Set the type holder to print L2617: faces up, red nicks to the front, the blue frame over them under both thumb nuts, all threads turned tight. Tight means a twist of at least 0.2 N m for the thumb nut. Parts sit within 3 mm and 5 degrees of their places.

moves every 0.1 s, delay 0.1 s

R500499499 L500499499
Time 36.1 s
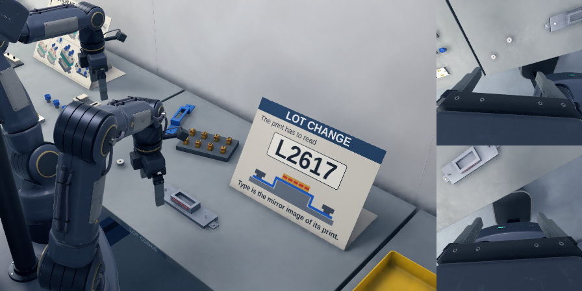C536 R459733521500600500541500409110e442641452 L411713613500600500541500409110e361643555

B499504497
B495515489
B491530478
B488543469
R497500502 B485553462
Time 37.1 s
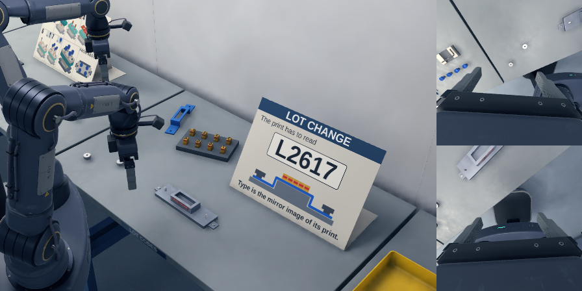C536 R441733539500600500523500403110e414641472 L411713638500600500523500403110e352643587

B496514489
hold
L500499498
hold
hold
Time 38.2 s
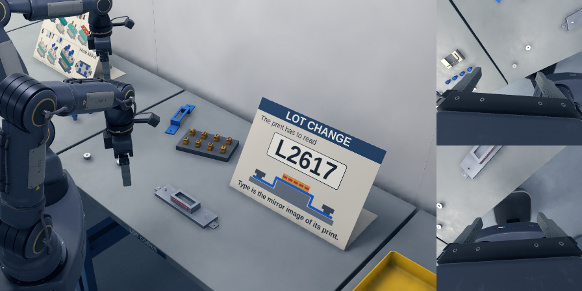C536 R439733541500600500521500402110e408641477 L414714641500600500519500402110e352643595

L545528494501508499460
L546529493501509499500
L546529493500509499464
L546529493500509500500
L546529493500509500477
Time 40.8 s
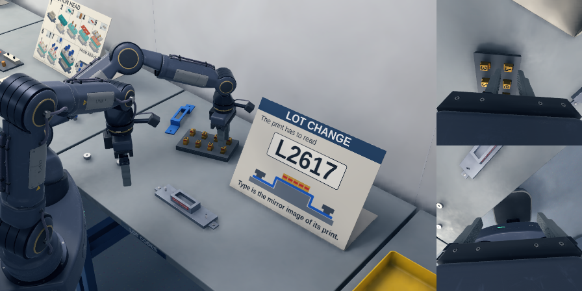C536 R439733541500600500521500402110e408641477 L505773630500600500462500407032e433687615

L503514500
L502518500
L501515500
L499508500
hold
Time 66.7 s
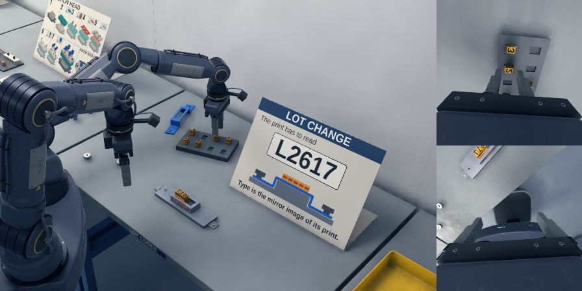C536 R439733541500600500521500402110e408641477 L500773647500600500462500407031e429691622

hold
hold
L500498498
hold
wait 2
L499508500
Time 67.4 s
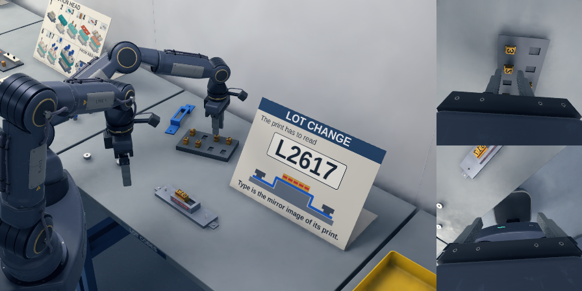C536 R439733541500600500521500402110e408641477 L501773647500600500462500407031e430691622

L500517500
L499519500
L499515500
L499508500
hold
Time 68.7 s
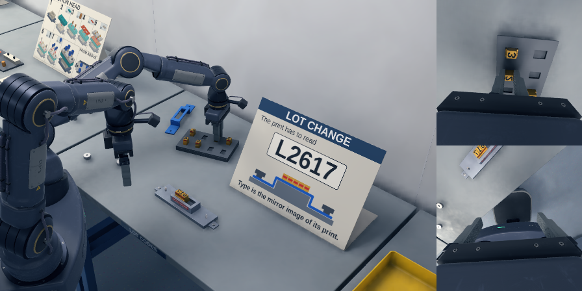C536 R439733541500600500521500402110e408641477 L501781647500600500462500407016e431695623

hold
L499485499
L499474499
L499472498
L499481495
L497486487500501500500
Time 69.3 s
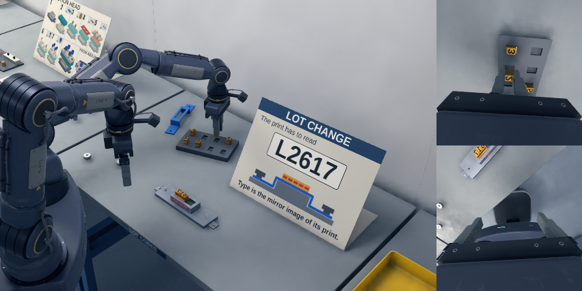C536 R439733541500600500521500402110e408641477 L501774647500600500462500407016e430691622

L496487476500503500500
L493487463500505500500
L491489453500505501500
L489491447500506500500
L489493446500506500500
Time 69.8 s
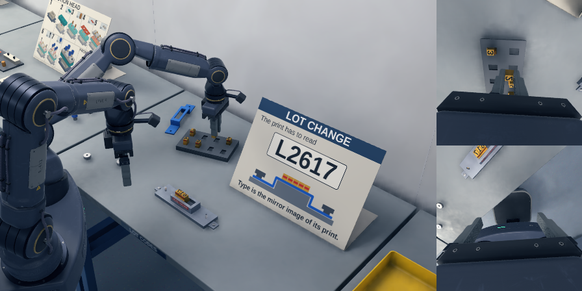C536 R439733541500600500521500402110e408641477 L498767633500600500457500410016e426680618

L488494446500507500500
L487496445500507501500
L486498446500507500500
L486499446500506500500
L486500447499506500500
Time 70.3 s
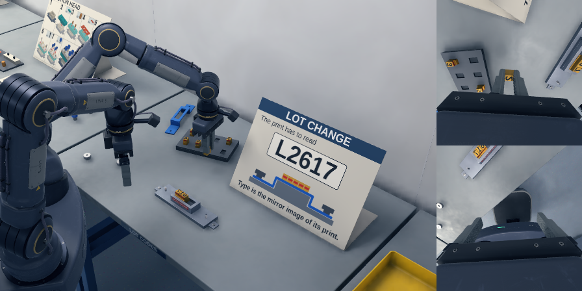C536 R439733541500600500521500402110e408641477 L492766605500600501447501416016e423670609

L486501448499507500500
L487502457500506500500
L489502467500504500500
L491502474500503501500
L493502478500503500500
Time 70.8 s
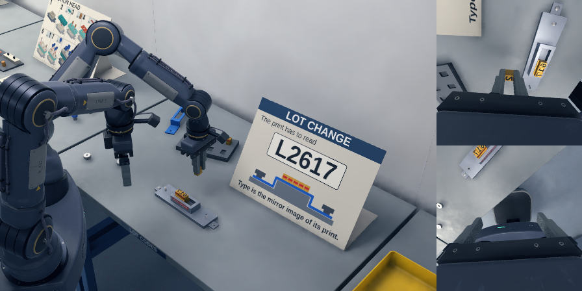C536 R439733541500600500521500402110e408641477 L486767582500600500438500421016e423665601

L490505472500504500500e504500493
L488506465500505500500
L487507463500505500500
L489506469500505500500
L493504482
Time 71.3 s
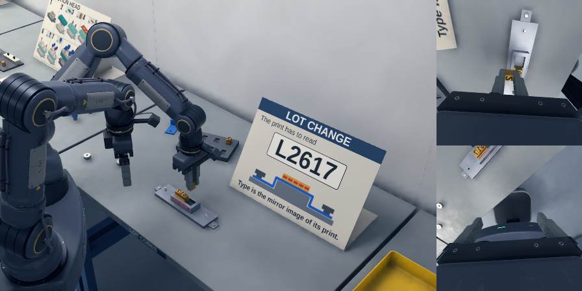C536 R439733541500600500521500402110e408641477 L481769566500600501433500426016e425664595

hold
hold
hold
hold
hold
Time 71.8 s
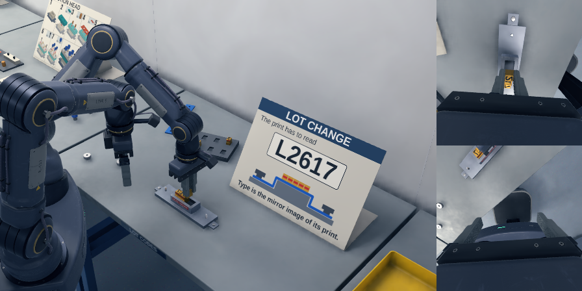C536 R439733541500600500521500402110e408641477 L480771562500600500431500428016e426664593

L499499500
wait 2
L499506501
L498513501
L498515501
L499512500
L499510499
L499509500
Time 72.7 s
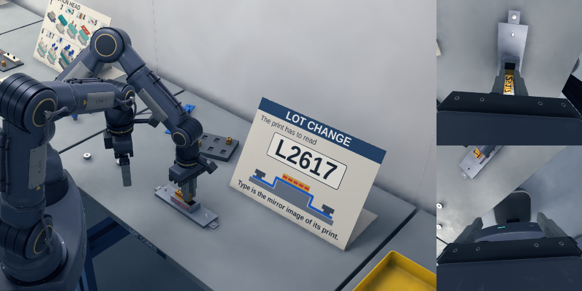C536 R439733541500600500521500402110e408641477 L479776562500600500431500428016e428667593

L499505500
hold
hold
L499500499500500500512
hold
hold
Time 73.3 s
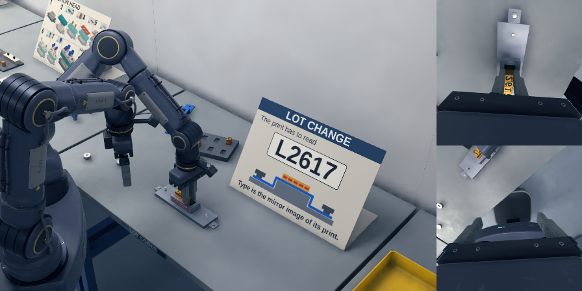C536 R439733541500600500521500402110e408641477 L479779562500600500431500428016e429668593

hold
hold
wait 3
L499490500
L499482501
L500482505
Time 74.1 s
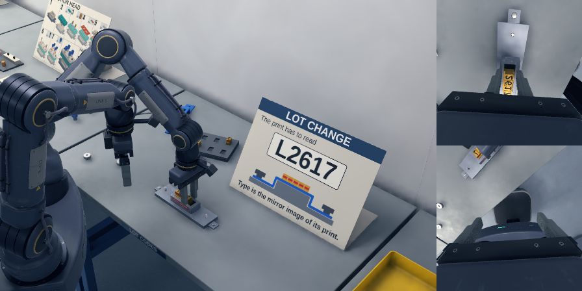C536 R439733541500600500521500402110e408641477 L479776562500600500431500428028e429667593

L500487511500498500503
L501490524500496500500
L501490537500495500500
L501491548500494500500
L501492553500494500500
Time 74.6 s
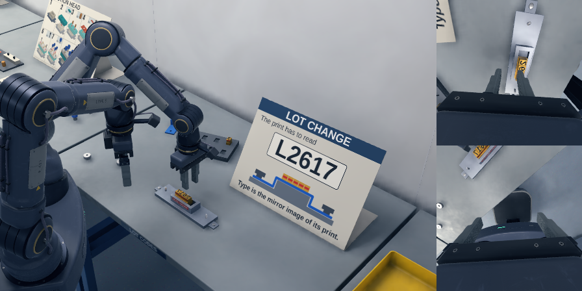C536 R439733541500600500521500402110e408641477 L480770574500600500435500424031e424664598

L501495553500494500500
L500496553500494500500
L500496553500494500500
L500497554501494500500
L500498554501493500500
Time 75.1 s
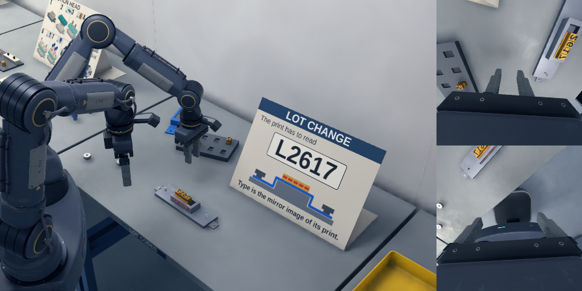C536 R439733541500600500521500402110e408641477 L481768602500600500443500417031e417664610

L499499552500493500500
L499500548500494500500
L499501541500496500500
L499501531501497500500
L499500522501497499500
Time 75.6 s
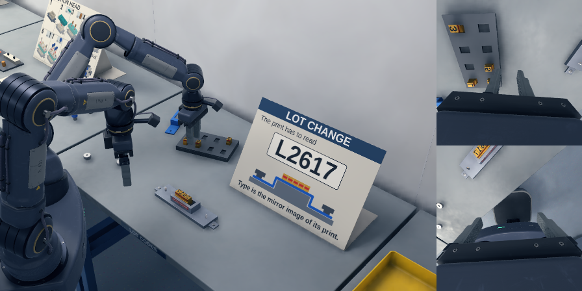C536 R439733541500600500521500402110e408641477 L481768627499600500452499412031e415668618

L498501523501497499500
L498502530500496500500
L498506539500495500500
L498508545500495500500
L497509542500495500500
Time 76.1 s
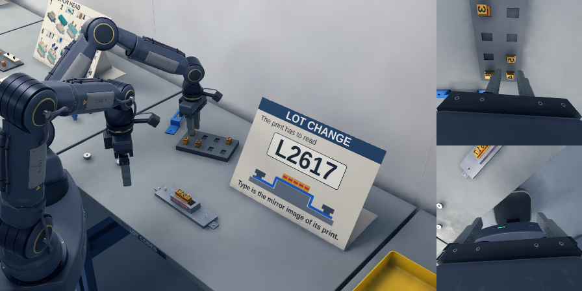C536 R439733541500600500521500402110e408641477 L480770644500600500458500409031e414672623

L497508533500496500500
L498504518
L499500506501499499500
hold
hold
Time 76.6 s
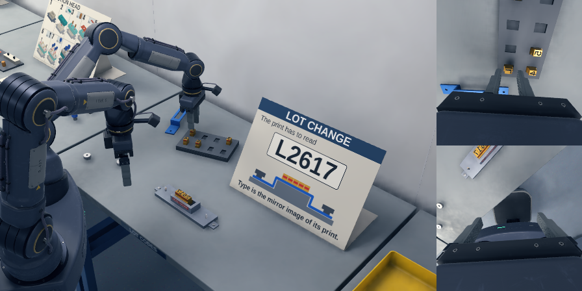C536 R439733541500600500521500402110e408641477 L479773655500600500463500407031e415678628

L499499499
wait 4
L500508499
L500516500
L499519500
L499514500
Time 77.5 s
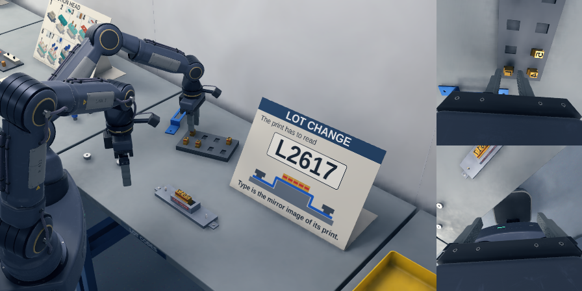C536 R439733541500600500521500402110e408641477 L479777656500600500463500407031e416680629

L499507499
hold
hold
L500499499500501500469
hold
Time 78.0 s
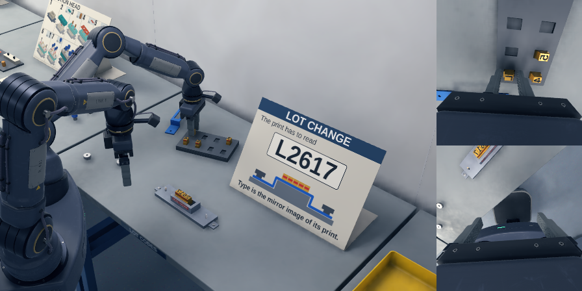C536 R439733541500600500521500402110e408641477 L479781656500600500463500407031e417681629

hold
hold
hold
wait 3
L499485499
L499473499
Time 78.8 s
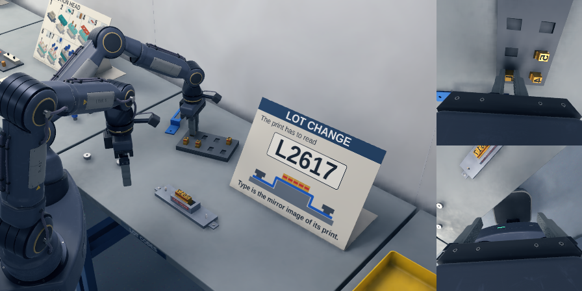C536 R439733541500600500521500402110e408641477 L480781656500600500462500408016e417682629

L499471497
L499481493
L500486483500502500500
L500487470500503501500
L501487456500504500500
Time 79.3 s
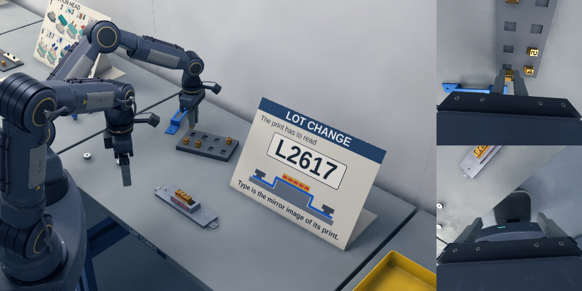C536 R439733541500600500521500402110e408641477 L479770653500600500461500408016e414676627

L501488446500505500500e496483484
L501490441500506500500e498485484
L501493441500506500500
L501494441500506500500
L501495441500507500500
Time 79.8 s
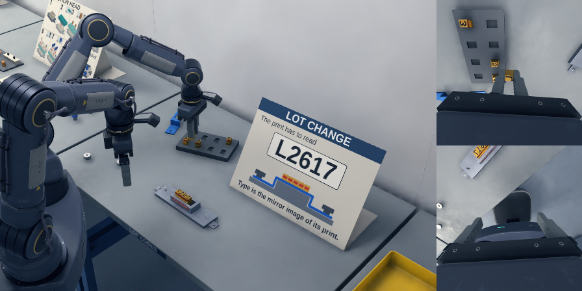C536 R439733541500600500521500402110e408641477 L480766627500600500453501412016e413667618

L502496440500507500500
L502498441499506500500
L501500442499506501500
L501502442500507500500
L500503451500506500500
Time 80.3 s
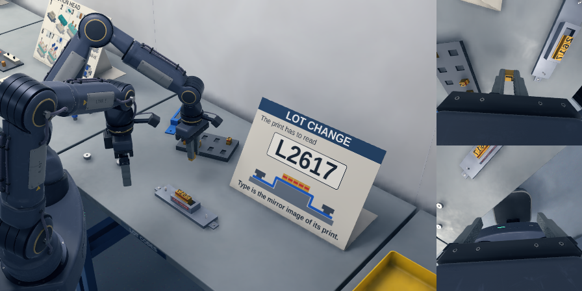C536 R439733541500600500521500402110e408641477 L481764596500600500443500418016e417663608

L500502462500504500500
L500502471500503500500
L500503475500503500500
L500506468499504500500
L500508458500506500500
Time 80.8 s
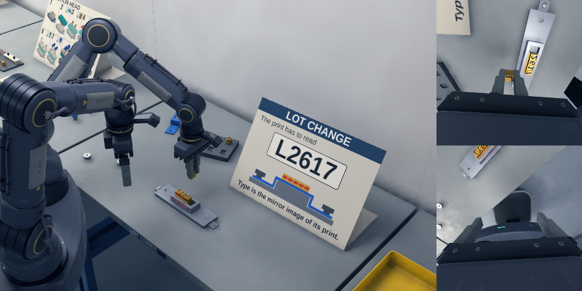C536 R439733541500600500521500402110e408641477 L482766577500600501437500422016e422663600

L499509457500506500500
L499508464500505500500
L499505480
hold
L499499499
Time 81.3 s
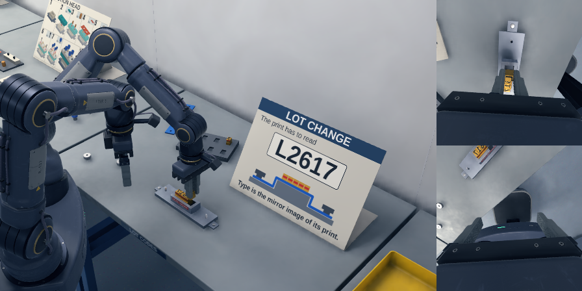C536 R439733541500600500521500402110e408641477 L482771559499600500431500428016e428666591

hold
L499500500
L499506501
L499511502
L499513502
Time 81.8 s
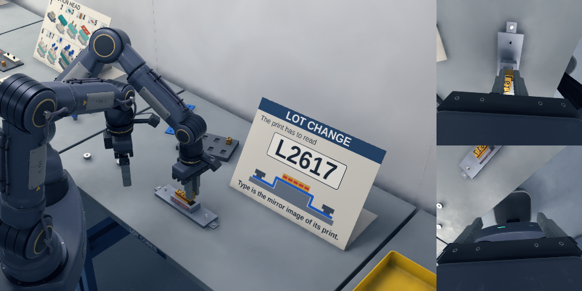C536 R439733541500600500521500402110e408641477 L482772559500600500431500428016e428666591

L499511501500501499500
L499510500
L499509499
L499506499
hold
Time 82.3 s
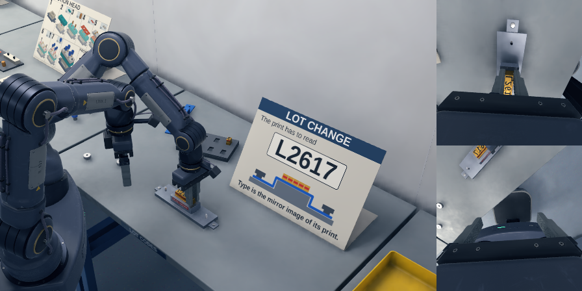C536 R439733541500600500521500402110e408641477 L482778560500600500430500429016e430669591

hold
L500499500500500500512
hold
hold
hold
hold
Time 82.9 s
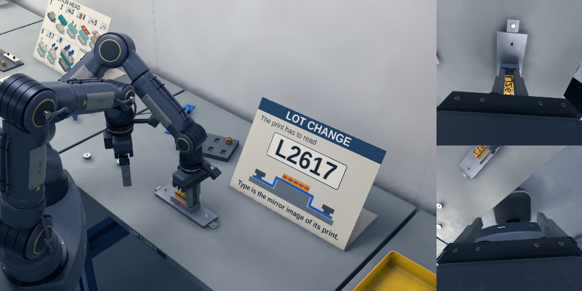C536 R439733541500600500521500402110e408641477 L482779560500600500430500429017e431669591

hold
hold
hold
L499490500
L499482501500499500506
L498481506500496500500
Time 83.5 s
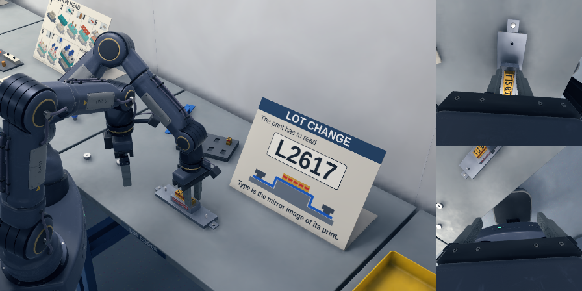C536 R439733541500600500521500402110e408641477 L482776560500600500430500428028e430669591

L498485514500492500512
L496488528500486500500
L495488541500481500517
L493489551500477500500
L492490556500475500505
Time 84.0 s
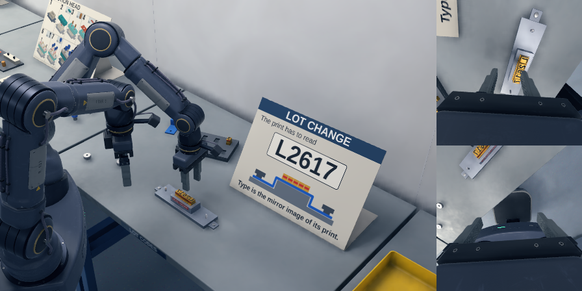C536 R439733541500600500521500402110e408641477 L481769573500600500448500415046e424664596

L492491557500475500500
L493492557500475500504
L492494555500476500500
L492495556501475500500
L491496556501475500500
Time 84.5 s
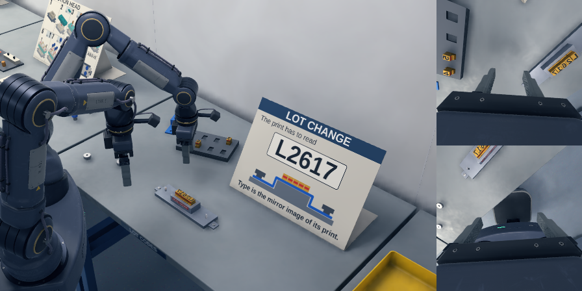C536 R439733541500600500521500402110e408641477 L477765603500600500490500400055e414660606

L491497557500475500500
L491498557500474500500
L491500556500475500500
L490502557500474500500
L490503555500475500500e499512518
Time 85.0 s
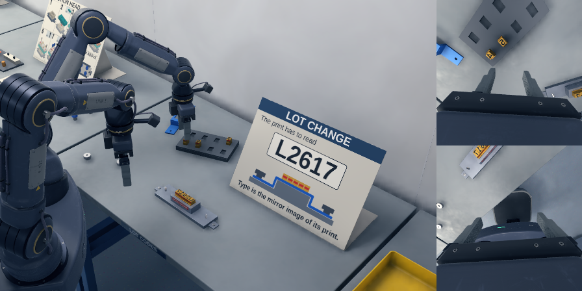C536 R439733541500600500521500402110e408641477 L473765633500600500536500407055e410662613

L491504555501475500500e501514518
L491505555501474500500
L491507554500474500500
L490509555500474500500
L490512554501475500500
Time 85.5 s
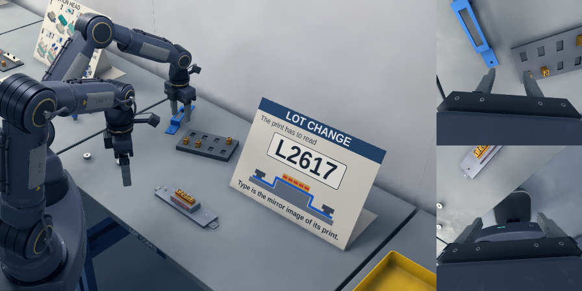C536 R439733541500600500521500402110e408641477 L468768662500600499574500433055e411669623

L491512552501476500500
L493511544501479500500
L495510534501483499500
L497506518501490499500
L498501507
